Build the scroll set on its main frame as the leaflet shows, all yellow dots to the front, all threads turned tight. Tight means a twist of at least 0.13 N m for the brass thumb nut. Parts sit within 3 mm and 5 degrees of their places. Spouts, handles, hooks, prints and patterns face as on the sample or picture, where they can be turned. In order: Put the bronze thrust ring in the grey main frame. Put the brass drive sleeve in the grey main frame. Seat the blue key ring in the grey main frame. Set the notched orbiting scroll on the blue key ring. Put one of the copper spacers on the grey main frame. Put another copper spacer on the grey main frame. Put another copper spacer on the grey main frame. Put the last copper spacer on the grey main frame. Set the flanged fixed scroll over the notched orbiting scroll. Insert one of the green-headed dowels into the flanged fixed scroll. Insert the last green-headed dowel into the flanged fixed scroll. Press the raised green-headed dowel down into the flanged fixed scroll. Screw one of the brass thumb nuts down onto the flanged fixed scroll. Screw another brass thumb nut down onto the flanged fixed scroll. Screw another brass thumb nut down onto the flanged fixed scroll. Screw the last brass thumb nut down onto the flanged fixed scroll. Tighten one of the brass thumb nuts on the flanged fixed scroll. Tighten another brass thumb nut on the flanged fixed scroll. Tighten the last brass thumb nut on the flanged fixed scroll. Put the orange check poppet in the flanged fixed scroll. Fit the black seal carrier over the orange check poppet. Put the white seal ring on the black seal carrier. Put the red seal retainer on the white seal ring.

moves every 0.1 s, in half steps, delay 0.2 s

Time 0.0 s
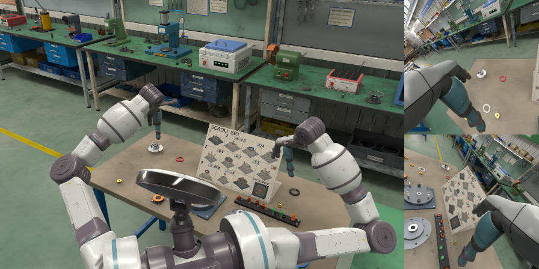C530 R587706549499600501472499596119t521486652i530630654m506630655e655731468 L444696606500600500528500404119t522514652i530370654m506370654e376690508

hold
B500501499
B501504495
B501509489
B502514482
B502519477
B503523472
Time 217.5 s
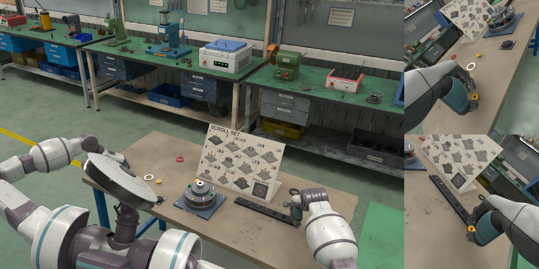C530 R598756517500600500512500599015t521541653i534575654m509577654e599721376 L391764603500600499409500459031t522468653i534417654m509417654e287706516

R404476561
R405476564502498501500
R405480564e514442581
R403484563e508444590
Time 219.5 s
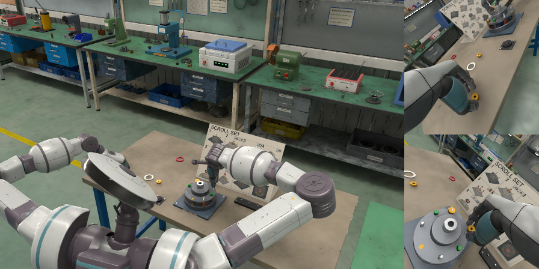C530 R514746570500600500509500600015t521541653i534575654m508577654e591675460 L391764604500600499409500459031t522468653i534417654m509417654e287706516

hold
hold
R500502500
R498504499
R498508499502500501500
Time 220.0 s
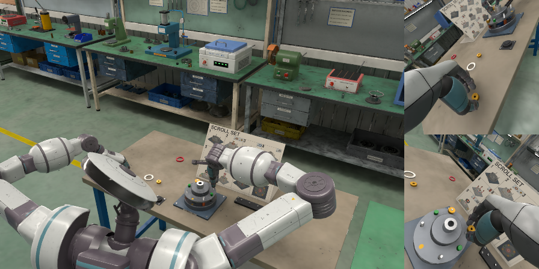C530 R514746570500600500509500600015t521541653i534575654m508577654e592676460 L391764604500600499409500459031t522468653i534417654m509417654e287706516

R498510499
R500512500
R500514500
R500516500
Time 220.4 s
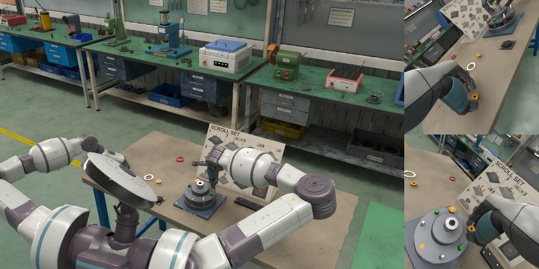C530 R513748569499600501509499600015t521541653i534575654m508577654e592676460 L391764604500600499409500459031t522468653i534417654m509417654e287706516

R500518500
R500518500
R500514500
R500508500
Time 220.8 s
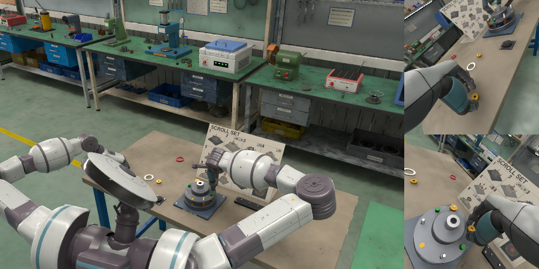C530 R513751569499600501509499600015t521541653i534575654m508577654e592677460 L391764604500600499409500459031t522468653i534417654m509417654e287706516

Ri499495499m501498500
hold
hold
R500504500t501505499i500497499m500499499
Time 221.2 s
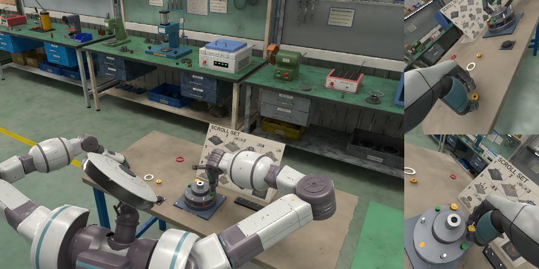C530 R514752569499600501509499600015t521541653i534575654m509577654e592678460 L391764603500600499409500459031t522468653i534417654m509417654e287706516

R499502502t501500500i500500499m499500500
R499502502t500499500i500501500
R498498503m500501500
R494480513t500499500i500502500
R488464528m500502500
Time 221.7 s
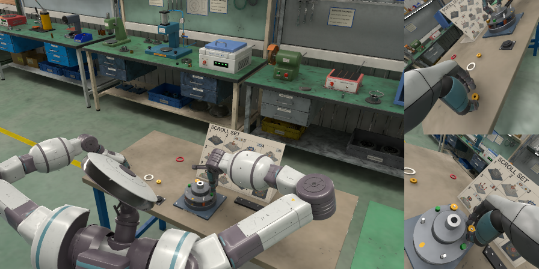C530 R513752569499600501509499600017t520540653i534576654m508578654e592678461 L391764603500600499409500459031t522468653i534417654m509417654e287706516

R484468549t500497499i500505500m500505500e476484539
R484490561498500499500t501493499i500507500m500507500e472494553
R497516547t501493500
R510530525t501496500m500502500
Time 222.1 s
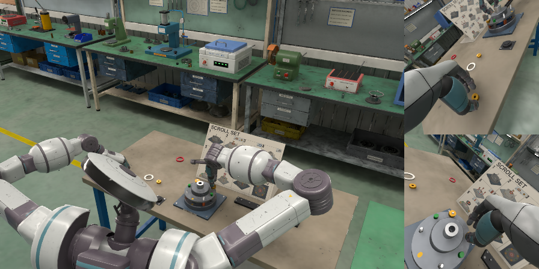C530 R511746576499600501509499600023t520537653i534579654m509581654e588675468 L391764603500600499409500459031t522468653i534417654m509417654e287706516

R529524506
R538510500
R539502486
R529502471t498496501
